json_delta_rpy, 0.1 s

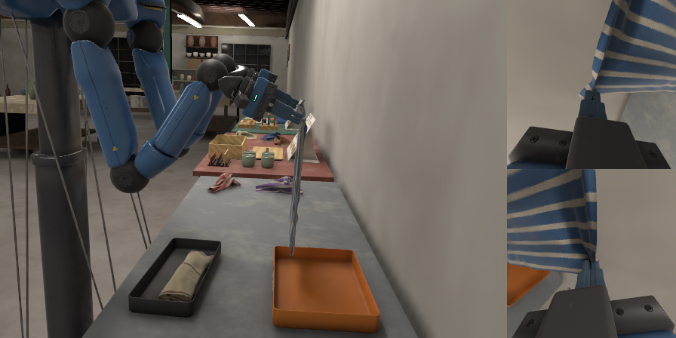R 572 -210 1235, 91 0 -41, 41 1 91, 3. L 571 -12 1255, 91 0 -41, -41 0 -91, 2. Base. Camera 523 -1255 1342, -5 97 -22, 100 6 4

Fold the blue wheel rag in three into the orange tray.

{"right": {"grip": 0.06}, "left": {"grip": 0.00}, "base": {"forward": 0.0, "left": -22.1, "turn_left": 0.0}}
